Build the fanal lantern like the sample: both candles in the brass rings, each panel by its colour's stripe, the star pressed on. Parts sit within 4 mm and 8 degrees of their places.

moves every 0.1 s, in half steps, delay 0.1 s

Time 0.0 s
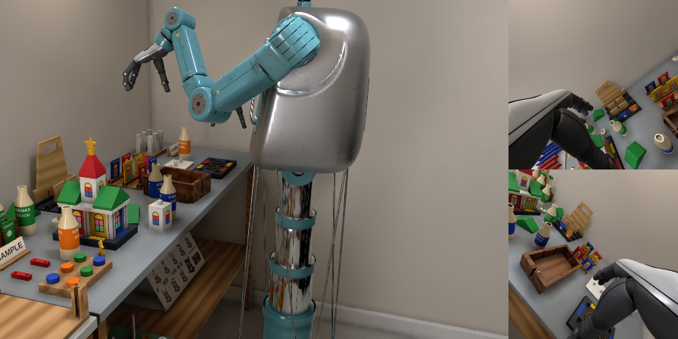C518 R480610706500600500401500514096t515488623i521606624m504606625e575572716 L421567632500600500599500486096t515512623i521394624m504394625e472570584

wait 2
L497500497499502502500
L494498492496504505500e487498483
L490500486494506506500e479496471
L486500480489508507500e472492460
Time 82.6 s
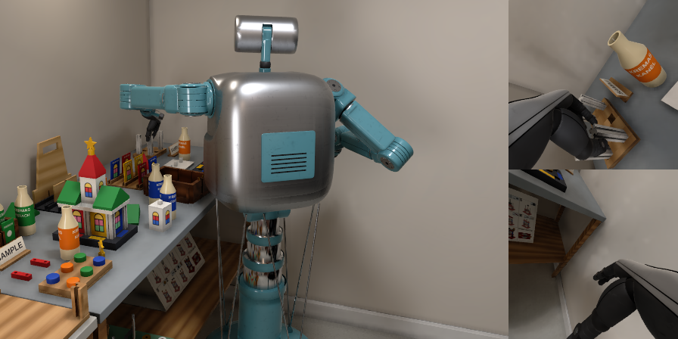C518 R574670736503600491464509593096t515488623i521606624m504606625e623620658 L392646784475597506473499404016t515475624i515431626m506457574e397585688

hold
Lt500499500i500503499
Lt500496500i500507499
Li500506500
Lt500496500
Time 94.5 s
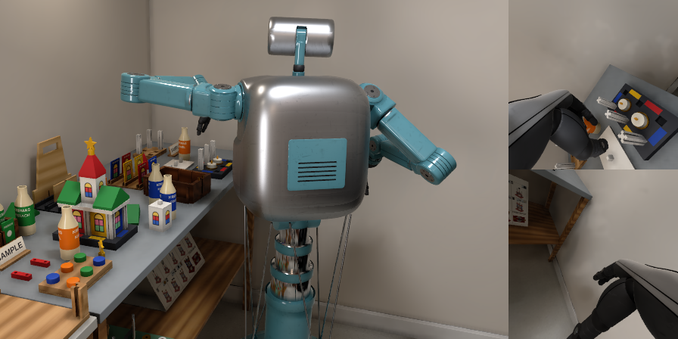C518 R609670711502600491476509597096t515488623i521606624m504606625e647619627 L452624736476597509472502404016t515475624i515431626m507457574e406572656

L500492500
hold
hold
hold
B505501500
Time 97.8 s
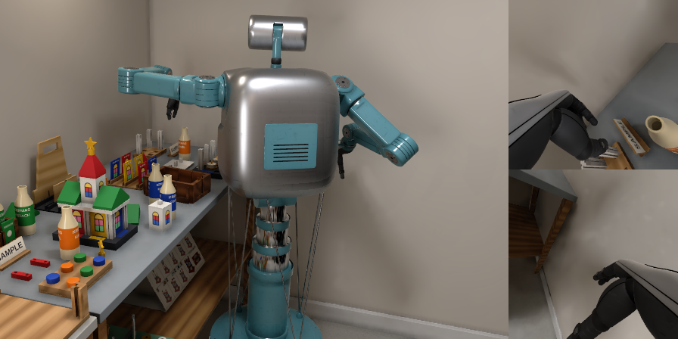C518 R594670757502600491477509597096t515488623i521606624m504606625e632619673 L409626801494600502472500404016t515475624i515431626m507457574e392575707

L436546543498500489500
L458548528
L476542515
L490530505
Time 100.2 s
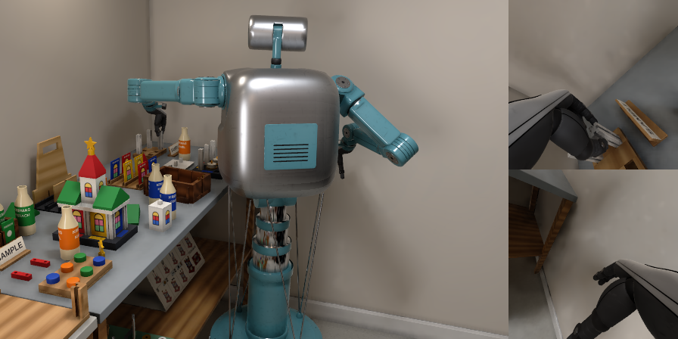C518 R594670757502600491477509597096t515488623i521606624m504606625e632620673 L399646808500600500475500403016t515475624i515431626m507457574e397584715

Lt500494500i500506500
Lt500494500i500506500
Li500506500
hold
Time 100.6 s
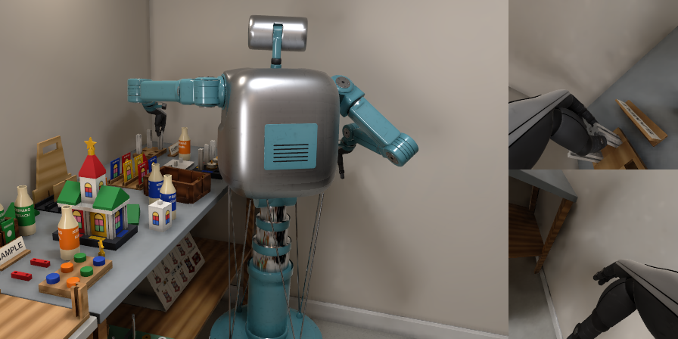C518 R594670757502600491477509597096t515488623i521606624m504606625e632620673 L399646808500600500475500403006t515469625i515438626m507457574e397584715

Lt501496498i501505498
Lt501492497i502508497m500500497
Lt501488496i502511496
Li501510497m500500497
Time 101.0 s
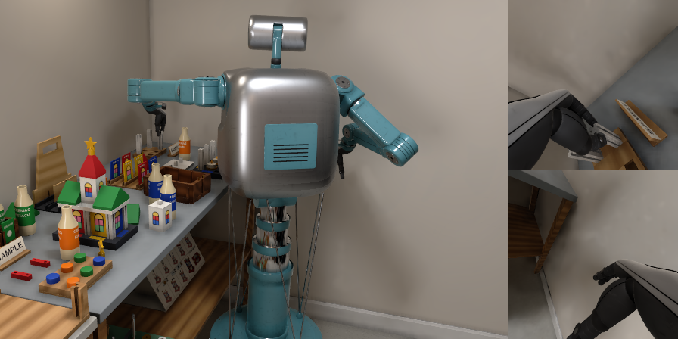C518 R594670757502600491477509597096t515488623i521606624m504606625e632620673 L399646808500600500475500403005t515468624i516440625m507456573e397584715

L500494500m500500497
L500488500m500500497
L500480500m500500497
L500474500
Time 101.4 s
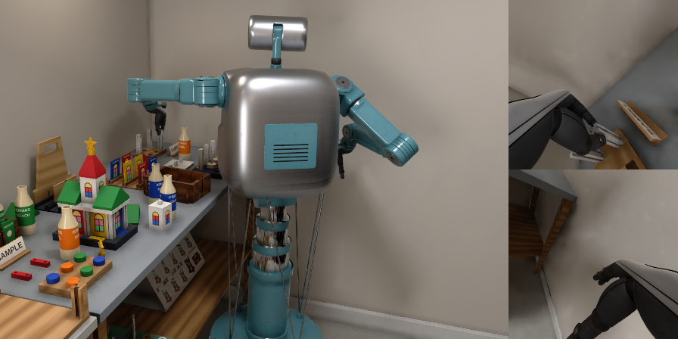C518 R594670757502600491477509597096t515488623i521606624m504606625e632620673 L399645808500600499475499403004t515468624i516440625m507456569e397584715

L500474500m500500497
L500480500
L500488500
Lm500500497
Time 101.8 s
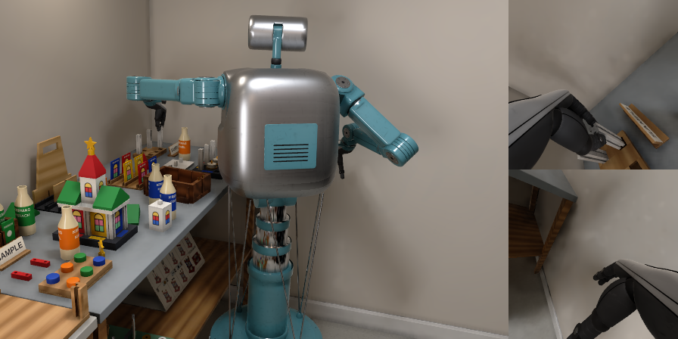C518 R594670757502600491477509597096t515488623i521606624m504606625e632620673 L399640808500600499475500403004t515467624i516440625m507456566e397582715

hold
hold
L500488500m500499499
L500470500
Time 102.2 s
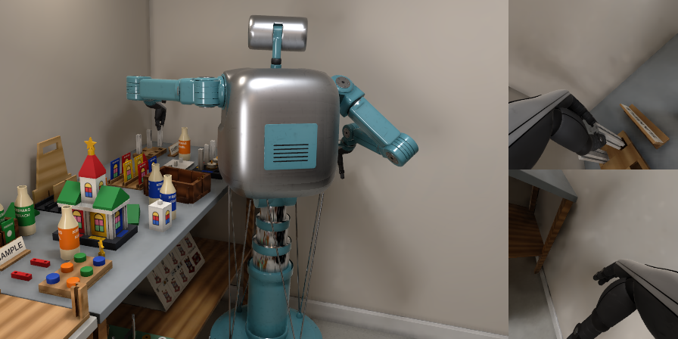C518 R594670757502600491477509597096t515488623i521606624m504606625e632620673 L399639807500600499475499403004t515467624i516440625m507456563e397581715

L503444499500504500500
L507422498499510502500e499464502
L512404496499518504500e502456507
L519396494499526504500e506460508
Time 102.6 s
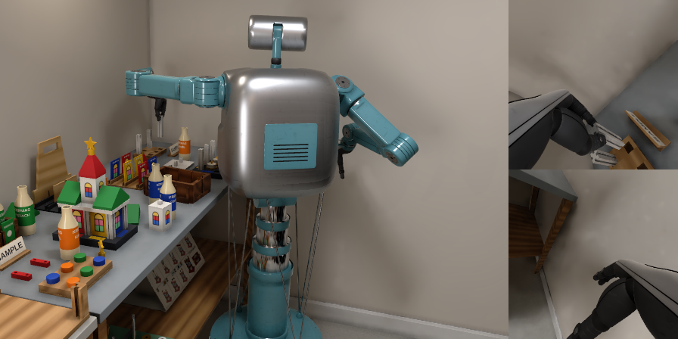C518 R594670757502600491477509597096t515488623i521606624m504606625e632619673 L400623807499600499468499405005t515467624i516440625m507455563e396574714

L531398490497530503500e509460510
L544406484497532503500e509460505
L564422476499536504500
L578444471499536504500
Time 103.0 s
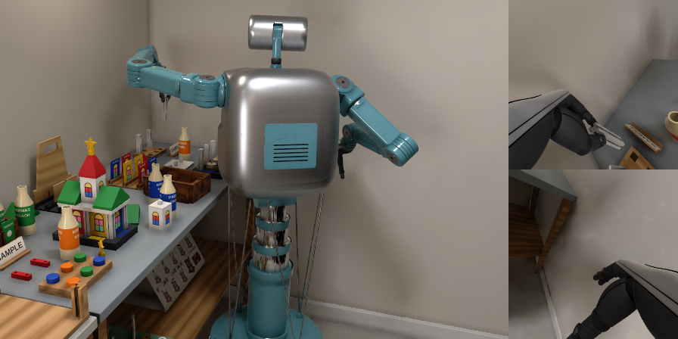C518 R594670757502600491477509597096t515488623i521606624m504606625e632619673 L407605804496600499450497414005t515467624i516440625m507455563e397568715

L588468468499536504500
L591488465498536506500
L591498460498538506500
L588500457499538504500e500494500
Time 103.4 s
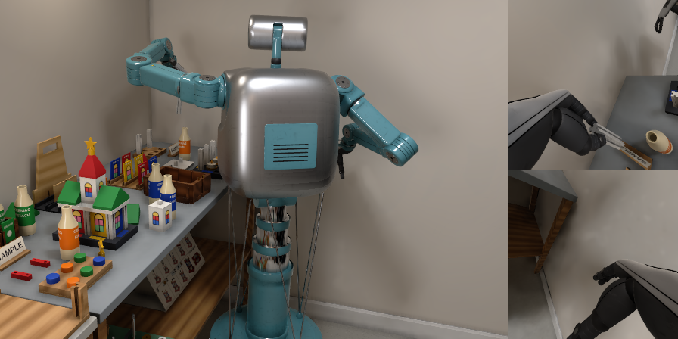C518 R594670757502600491477509597096t515488623i521606624m504606625e632619673 L426599797491600500428494431005t515467624i516440625m507455563e397565715

L584502456499536504500e499494496
L583502453501536504500e501498503
L583500451501538503500e503496503
L581500451501538503500
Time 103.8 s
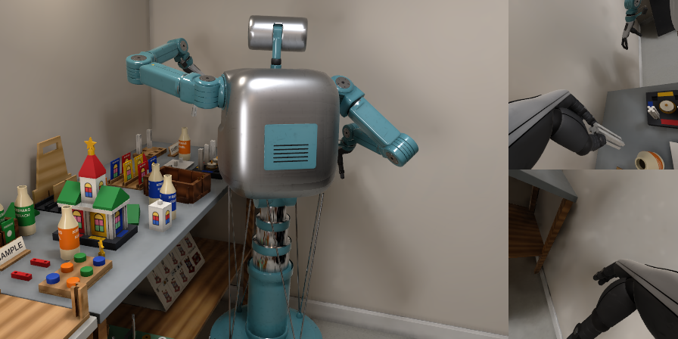C518 R594670756502600491477509597096t515488623i521606624m504606625e632620673 L444600787488599503412491453005t515467624i516440625m507455563e397564714

L578498447501536503500
L578504443501536504500
L578510443501538504500
L578522443501538503500
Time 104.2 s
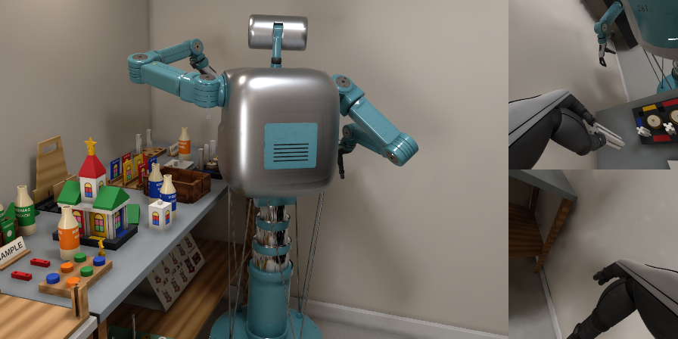C518 R594670757502600491477509597096t515488623i521606624m504606625e632619673 L461600776486599508403488478005t515467624i516440625m507455563e399564716

L573542445503536503500e510510519
L564564451503534503500e513514522
L552582461501534503500
L538594471502532501500
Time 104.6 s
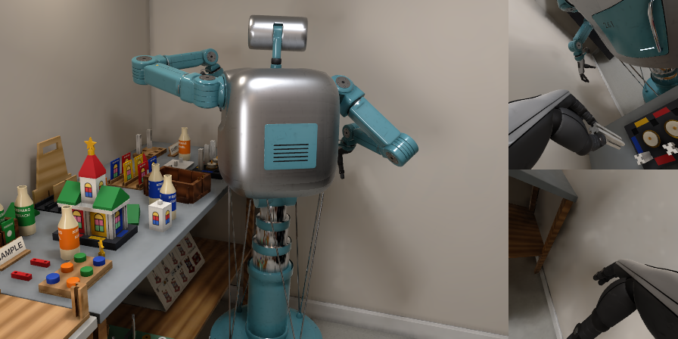C518 R594670757502600491477509597096t515488623i521606624m504606625e632620673 L475610765486598514401485504005t515467624i516440625m507455563e401566720

L524598481504528501500
L515594486504524501500
L511580493502516501500e506534508
L506564496500508500500
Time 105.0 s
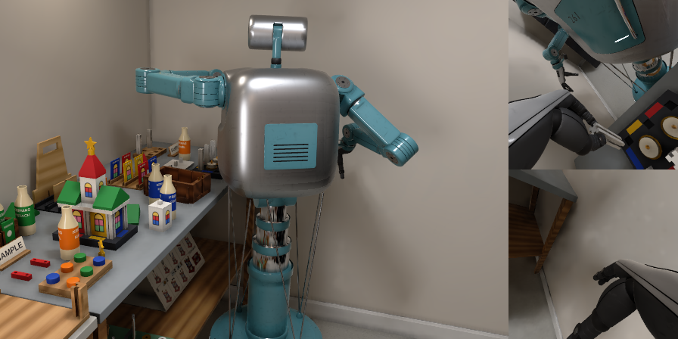C518 R594670757502600491477509597096t515488623i521606624m504606625e632619673 L481631761488598518404484523005t515467624i516440625m507455563e403576724

L501544498
L501530498
L500520500
L500512500
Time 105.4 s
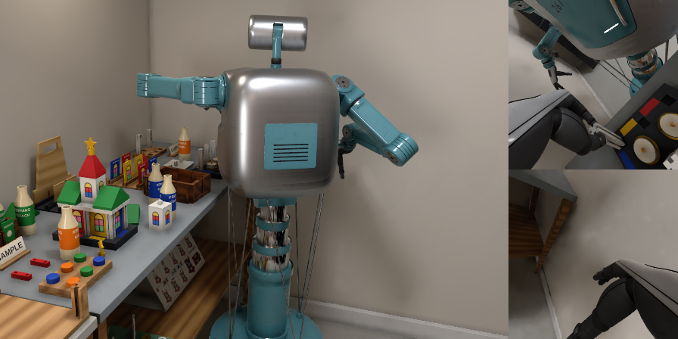C518 R594670757502600491477509597096t515488623i521606624m504606625e632619673 L481640761488598518405484525005t515467624i516440625m507455563e404581725

L499506502
hold
hold
hold
L500500500502502501500
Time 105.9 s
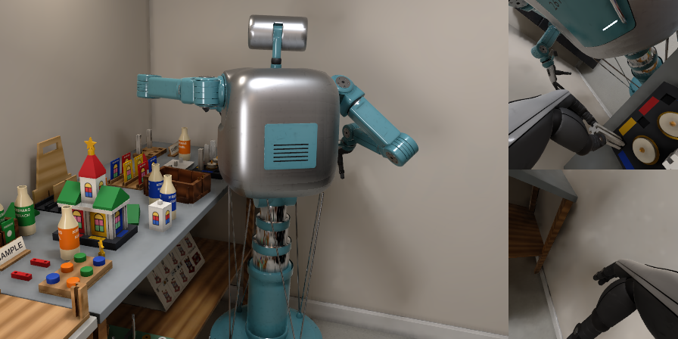C518 R594670757502600491477509597096t515488623i521606624m504606625e632619673 L481641761488598518405484525005t515467624i516440625m507455563e404581725

L500502500
L501506498
L501508498
L500506500
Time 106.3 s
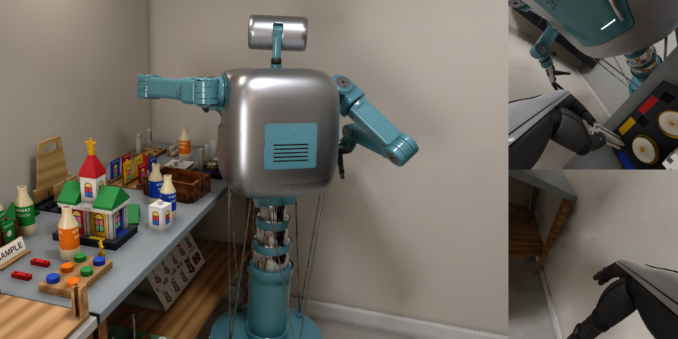C518 R594670757502600491477509597096t515488623i521606624m504606625e632619673 L481642761488597519405483526005t515467624i516440625m507455563e404582725

L500506500
L501504498
L499502496
L501502498497500501500
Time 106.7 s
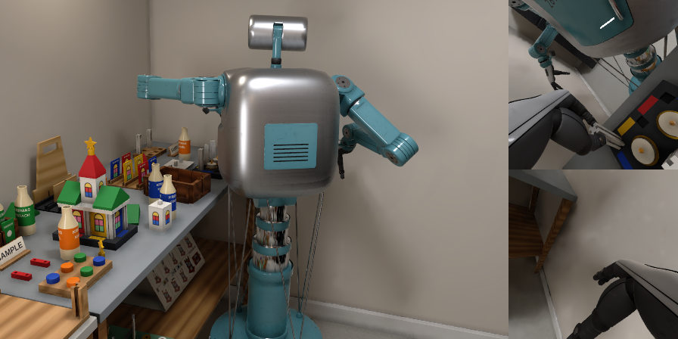C518 R594670757502600491477509597096t515488623i521606624m504606625e632619673 L481642761488597519405483526005t515467624i516440625m507455563e404582725

L502500505490500503500
L504500512488498504500
L503500514486498503500
L503500514486498503500
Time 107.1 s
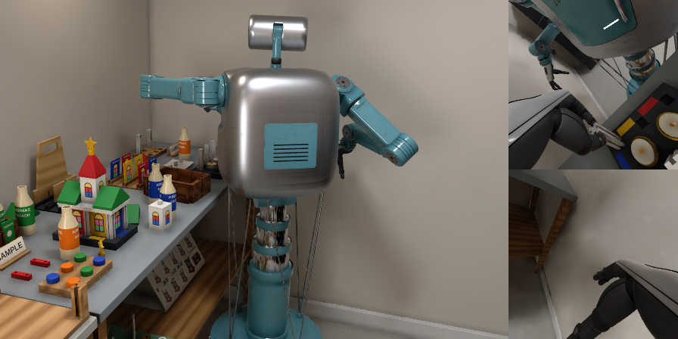C518 R594670757502600491477509597096t515488623i521606624m504606625e632619673 L482643762486598513405483526005t515467624i516440625m507455563e406582727

L504500512488500504500t500490497i502511496
L506500506493500502500
L503500503
L495502502498500493500
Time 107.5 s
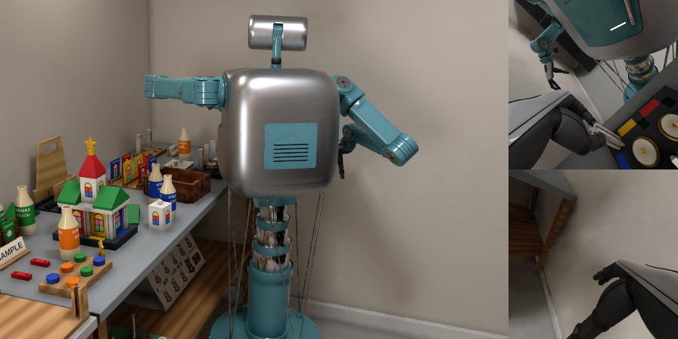C518 R594670757502600491477509597096t515488623i521606624m504606625e632619673 L482643763484599505405483527005t515468624i516440625m507455563e410582731

L490502503498500489500
L488504504496500488500
L488506504496500488500
L488506504498500489500
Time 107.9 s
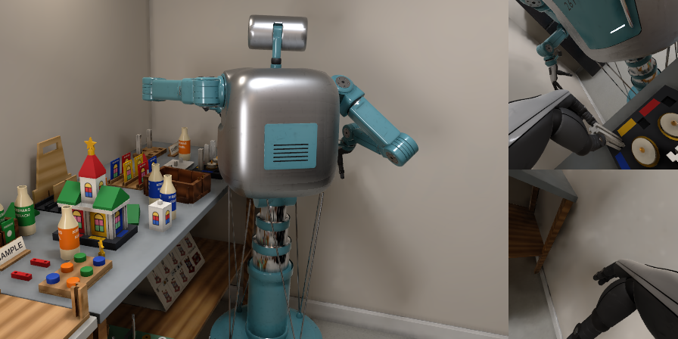C518 R594670757502600491477509597096t515488623i521606624m504606625e632619673 L481643764491600503404491527005t515468624i516440625m507455563e408584729

L490506503498500489500
L490506503497500490500
L489508502497500490500
L493504502498500493500
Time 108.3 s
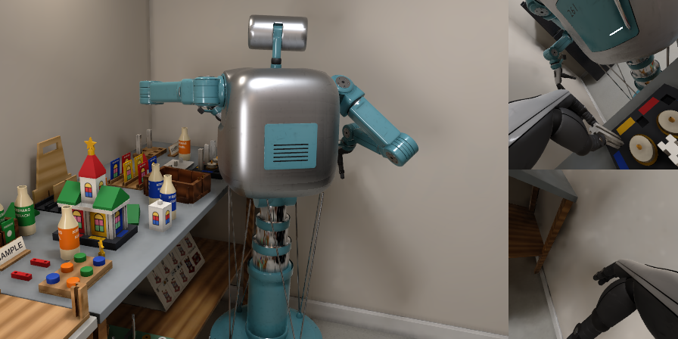C518 R594670757502600491477509597096t515488623i521606624m504606625e632619673 L479645765499600501404499528005t515468624i516440625m507455563e406587726

L497502501
hold
hold
Lt501491498i501509498
Lt500496499i500504499
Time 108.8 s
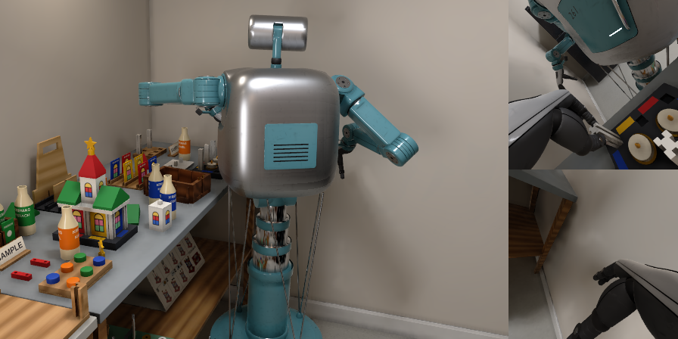C518 R594670757502600491477509597096t515488623i521606624m504606625e632619673 L478645765501600501404501527005t515468624i516440625m507455563e405589725

Lt500501500i500500499
Li500499500
Lt500502500i500498500
Lt500502500i500498500
Lt500505500i500495500m500500501
